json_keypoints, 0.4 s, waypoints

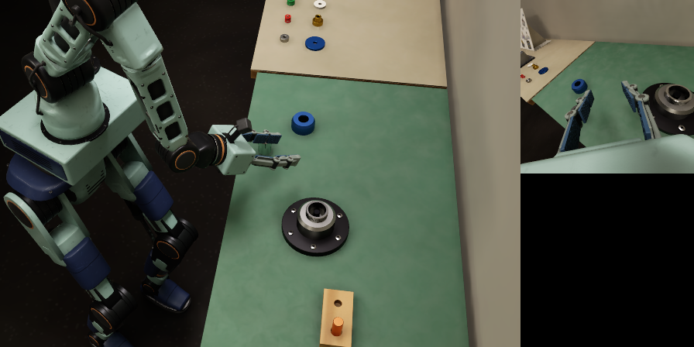R 431 214 119, 37 78 -50, 90 -43 0, 65. Camera 887 -570 1138, -35 53 -77, 84 55 0
{"arm": {"points": [386.2, 120.5, 179.2, 392.1, 232.5, 118.9, 469.3, 196.2, 119.3]}}

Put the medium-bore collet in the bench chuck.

{"arm": {"points": [341.3, 180.4, 188.3, 311.6, 269.1, 101.9, 396.1, 256.8, 102.5]}}
